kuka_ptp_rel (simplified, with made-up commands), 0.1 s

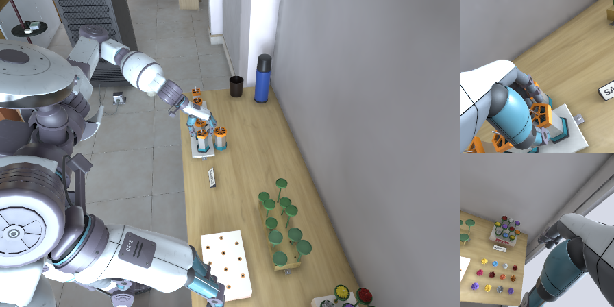R joints 120 90 -43 121 -87 113 -137, 407 -499 1447, 0 0 -100, 96 -27 0, 119, tips 21 -14 152, 30 130 154, 6 130 155. L joints 123 93 -122 138 42 -55 61, 502 380 966, 2 0 -100, -100 -1 -2, 50, tips 21 -21 153, 34 -91 155, 8 -91 155. Torso joints 499. Base. Camera 473 -688 1931, 10 68 -72, 99 -15 0

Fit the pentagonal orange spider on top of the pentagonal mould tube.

L: PTP_REL {A1 0.48, A2 0.47, A3 1.38, A4 0.46, A5 1.88, A6 -1.04, A7 -1.19}
L: GRIP(56.6)
L: SET_thumb({thumb_x 0.0, thumb_y 2.6, thumb_z 0.0})
L: SET_index({index_x 0.0, index_y -3.0, index_z 0.0})
L: SET_middle({middle_x 0.0, middle_y -3.6, middle_z 0.0})
